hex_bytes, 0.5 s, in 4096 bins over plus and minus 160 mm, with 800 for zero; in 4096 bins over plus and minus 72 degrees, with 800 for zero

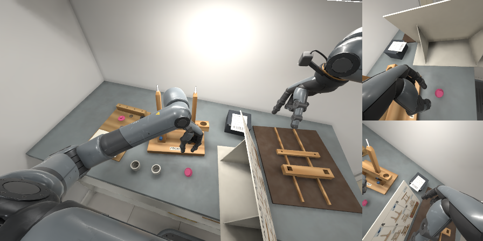R 320 348 318, -21 88 -42, 20 46 87, 70, tips 17 -13 122, 29 103 124, 6 44 75, -13 40 67. L 27 534 317, -25 90 -36, -82 -40 -42, 14, tips 17 -24 124, 25 -66 125, 6 -44 75, -13 -40 67. Base. Head 17 49. Camera 684, 0 75 66, 100 0 0

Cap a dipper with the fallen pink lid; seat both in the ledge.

80080080080080080044F8008008008008008008008008008008008008F2621AA87206C962AE7C8017CF7F67FE80C80A8008077F98017FA807800800800800800
